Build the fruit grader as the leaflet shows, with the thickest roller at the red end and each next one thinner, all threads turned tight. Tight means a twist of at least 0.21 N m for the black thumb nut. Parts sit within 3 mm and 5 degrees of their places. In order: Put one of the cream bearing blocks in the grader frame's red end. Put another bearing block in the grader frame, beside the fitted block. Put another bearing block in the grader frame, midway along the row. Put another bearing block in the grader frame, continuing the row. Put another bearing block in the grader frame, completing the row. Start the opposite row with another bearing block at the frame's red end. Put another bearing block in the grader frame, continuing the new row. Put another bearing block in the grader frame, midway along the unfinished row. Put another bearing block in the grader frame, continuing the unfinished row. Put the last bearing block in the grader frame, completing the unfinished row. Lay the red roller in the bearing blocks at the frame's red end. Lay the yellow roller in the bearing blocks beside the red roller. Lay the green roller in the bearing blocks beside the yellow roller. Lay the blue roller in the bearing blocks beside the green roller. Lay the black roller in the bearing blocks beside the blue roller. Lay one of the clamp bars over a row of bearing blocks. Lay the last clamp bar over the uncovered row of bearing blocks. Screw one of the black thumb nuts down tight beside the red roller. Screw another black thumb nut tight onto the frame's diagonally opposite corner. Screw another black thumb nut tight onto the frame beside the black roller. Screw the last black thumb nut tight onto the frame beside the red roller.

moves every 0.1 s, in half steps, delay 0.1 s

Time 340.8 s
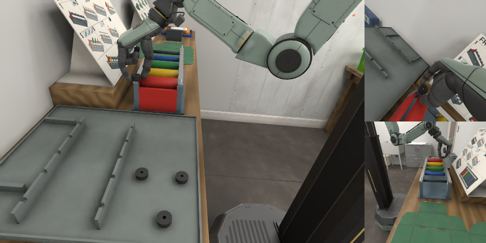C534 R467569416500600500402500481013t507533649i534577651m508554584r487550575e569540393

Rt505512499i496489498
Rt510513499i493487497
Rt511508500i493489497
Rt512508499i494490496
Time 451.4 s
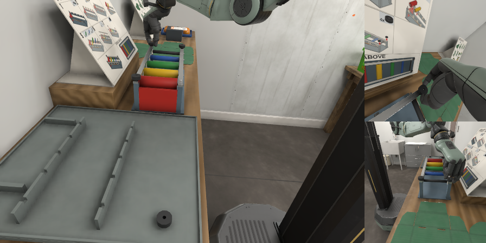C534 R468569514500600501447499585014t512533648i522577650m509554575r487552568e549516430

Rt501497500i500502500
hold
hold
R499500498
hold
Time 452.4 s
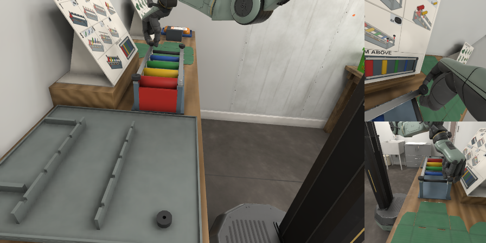C534 R468569514500600500433500574018t514529648i521580650m509554577r487551569e550516432

R500498500500440500500t503500500i499502500m499500507r500499506
R499500498498440501500t502500500i500501500m499500503r500498505
R500500500498442501500m500500503r500498504
R501498502499446503500m500500503
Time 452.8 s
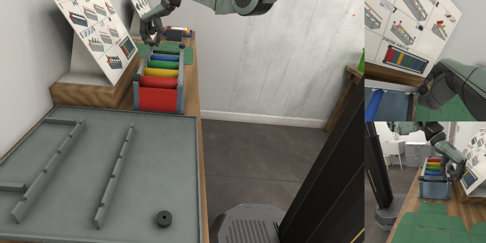C534 R468569514501600501407501537021t518528648i520584650m508553586r487549577e551510439

R503498501499466503500r500500501
R502498499498488501500m500500502r500500501
hold
Rm500500501
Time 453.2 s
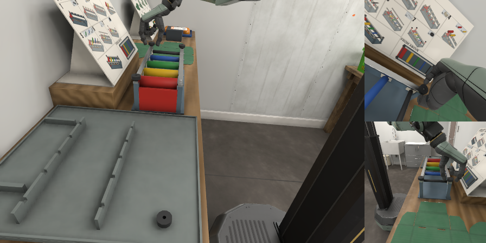C534 R468569514500600500401500512021t519528648i520584650m508553588r487548579e549502446

Rt501501500
Rt501504500i500496500
hold
Rt500504500i500496500
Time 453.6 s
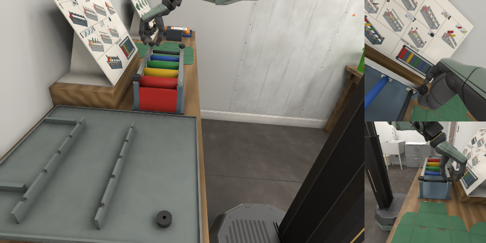C534 R468569514500600500401500512019t519529648i520583650m508552589r487548580e549502446

Rt500503500i501496500
Rt500503500i501496500
Rt500498500i500496500
Rt500502500i500498500
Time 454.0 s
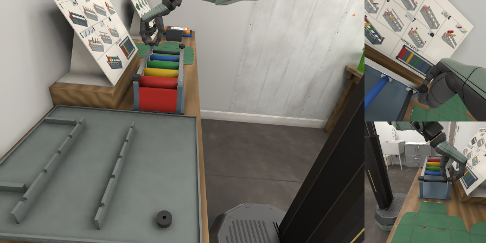C534 R468569514500600500401500512014t520533649i521578650m508553589r487548580e549502446

Rt501513497i501489497m500500498r500500498
Rt502523494i503480493m500500496r500500496
R500500500500502500500t502522493i503479493
R500498500500514500500t503523493i504478493m500500496r500500496
R500498500500528500500t503525492i504476492m500500496r500500497
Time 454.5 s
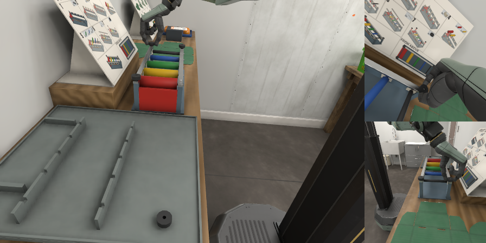C534 R468569514500600500401500512011t519535648i521576650m508553586r487548576e549502446

R500500500500534500500t504526492i504476491m500500496r500500497
R500500500502536499500t506526492m500500496r500501497
R501500502502538499500m500500496r500501497
R502500504500536500500
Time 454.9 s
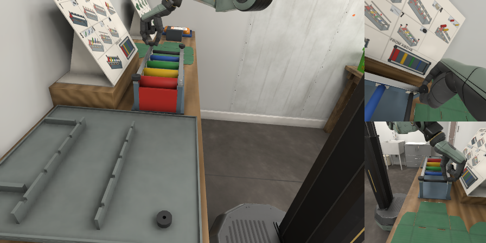C534 R468569513500600500406500535011t514535648i522576650m508553581r487549572e551510440

R502500504500534500500t511526491m500500497r500501497
R502500504502534499500
R503498503502526499500t514527492m500501498r500501498
R503498503502516499500
